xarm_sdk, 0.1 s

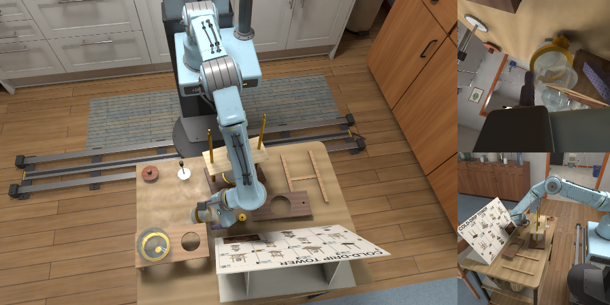R 648 -64 798, -20 -68 -71, 84 25 -48, 72. Base. Camera 1001 -48 1742, -49 8 -87, 15 99 0
arm.set_servo_cartesian([648.1, -64.1, 798.5, -145.9, 31.1, 126.0])
arm.set_gripper_position(847)
base.move(0.0, 0.0, 0.0)

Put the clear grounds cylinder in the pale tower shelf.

arm.set_servo_cartesian([648.7, -66.2, 796.2, -146.0, 31.2, 125.9])
